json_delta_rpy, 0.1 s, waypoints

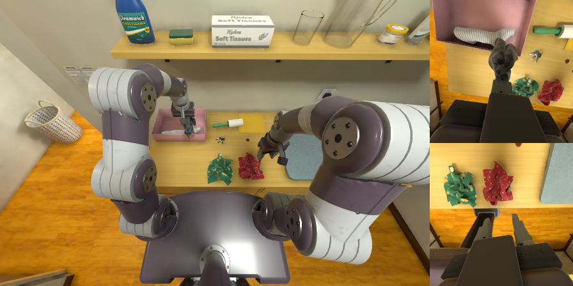R 301 -217 1124, 0 -1 -100, 18 -98 1, 46. L 492 144 1129, 14 0 -99, 0 -100 0, 2. Base. Head 0 57. Camera 12 6 1679, 54 0 -84, 0 -100 0

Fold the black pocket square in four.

{"right": {"position": {"x": -0.2, "y": -3.3, "z": -0.6}, "rotation": {"roll": 0.3, "pitch": 0.0, "yaw": 0.0}}, "left": {"position": {"x": 0.2, "y": -4.3, "z": 0.8}, "rotation": {"roll": 0.2, "pitch": -0.4, "yaw": 0.0}, "grip": 0.04}, "base": {"forward": -1.1, "left": -41.8, "turn_left": 0.0}, "head": {"pan": 0.1, "tilt": -0.2}}
